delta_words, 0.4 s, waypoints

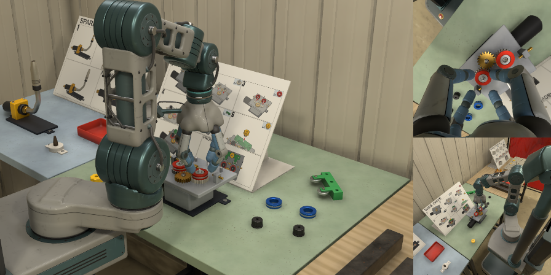R -18 669 1313, 1 100 0, 65 -1 76, 48, tips 0 -34 157, 34 0 158, 0 34 157, -33 0 157. Base. Camera 1631, 0 42 91, 100 1 0

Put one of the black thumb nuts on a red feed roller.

R right 50 up 20 near 30 ccw 29 open 1t500499500i500500499m500500500r500500500 B500500500
